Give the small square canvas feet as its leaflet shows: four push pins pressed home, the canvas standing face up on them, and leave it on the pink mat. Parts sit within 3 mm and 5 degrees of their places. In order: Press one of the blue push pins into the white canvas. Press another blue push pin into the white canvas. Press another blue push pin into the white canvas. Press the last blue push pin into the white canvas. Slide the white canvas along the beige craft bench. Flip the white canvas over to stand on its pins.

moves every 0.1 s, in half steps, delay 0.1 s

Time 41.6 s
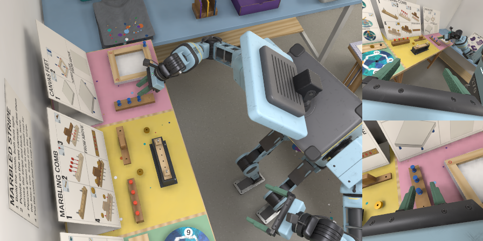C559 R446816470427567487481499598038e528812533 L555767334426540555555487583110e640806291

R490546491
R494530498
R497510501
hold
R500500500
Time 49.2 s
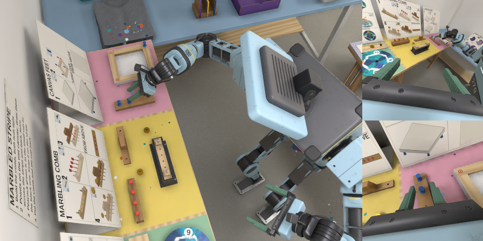C559 R435818466425564484479500598038e523807532 L555767334426540555555487583110e641806291

R491540495
R496520499
hold
hold
hold
R500500500500498500463
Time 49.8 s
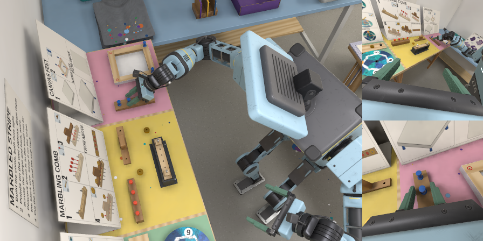C559 R434823465425564483478500598038e523809531 L555767334426540555555487583110e641806291

hold
hold
hold
hold
hold
R500488500
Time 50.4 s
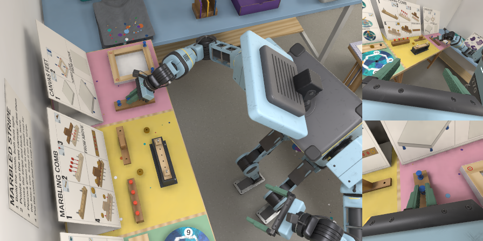C559 R434823465425564483477500597014e524809531 L555767334426540555555487583110e641806291

R500468500
R491458516500504500500
R477464547500510500500
R463478572500514500500
R457492585500516500500
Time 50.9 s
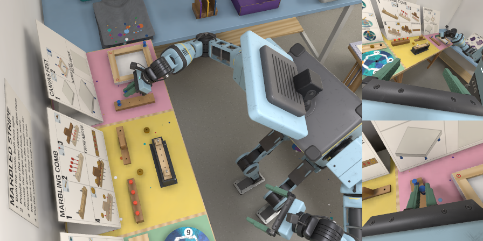C559 R430815474424564487484500599014e523805533 L555767334426540555555487583110e641806291

R455500591500518500500
R456504593502518501500
R456504593502518501500
R454504593500518500500
R454504593500518500500
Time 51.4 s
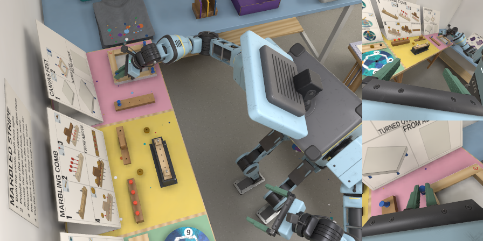C559 R417816499424564500500500600014e524805534 L555767334426540555555487583110e641806291

R455502591501518503500
R457502591501518503500
R457502589500518500500
R463502578500516500500
R471502560500514500500
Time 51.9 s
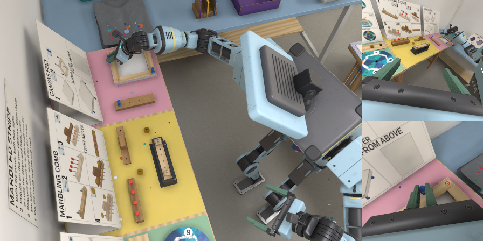C559 R406817523424564512516500599014e521800534 L555767334426540555555487583110e641806291

R482502538502510501500
R490500520
R495500509
hold
hold
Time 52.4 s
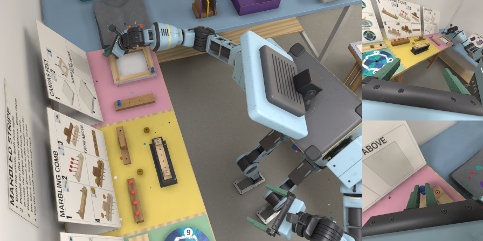C559 R403817529425564516520499598014e519798533 L555767334426540555555487583110e641806291

hold
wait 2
R506500521
R513500540
R512504542
R509508532
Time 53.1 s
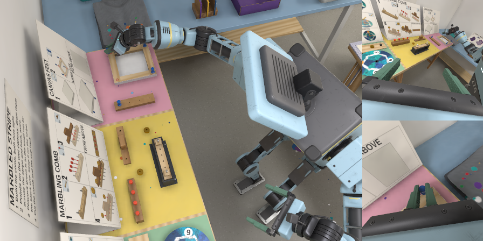C559 R405817535425564515520500598014e521799535 L555767334426540555555487583110e641806291

R505510518
R502512507
R501516503
R500518500
R500512500
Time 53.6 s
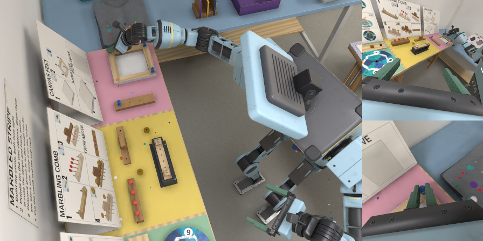C559 R406820537425564516520499598014e523801535 L555767334426540555555487583110e641806291

hold
R500506500498500499500
hold
R500508500
R500518500
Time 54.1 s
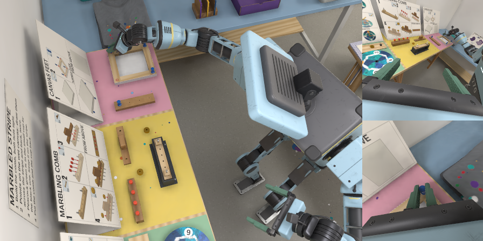C559 R406821537424563515520500598014e523801535 L555767334426540555555487583110e641806291

R500528500
R500534500
R500540500
hold
R500530500
